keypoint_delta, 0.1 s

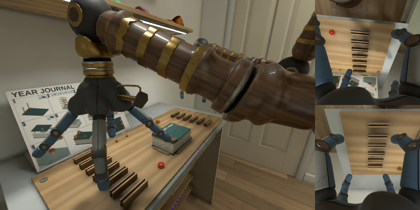R 243 210 864, 1 100 0, -99 1 -13, 169, tips 0 -95 179, 95 0 179, 0 93 179, -94 0 179. L -120 211 304, 0 100 0, 21 0 -98, 169, tips 0 95 179, 146 0 158, 0 -93 179, -146 0 157. Base. Camera 1168, 0 30 95, 100 1 0

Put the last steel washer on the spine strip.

R500500500485500498515500502t500505500i489500500m500488500r511500500 L478503506512500518487500481t500495500i500500500m500511500r500500500 B500500500
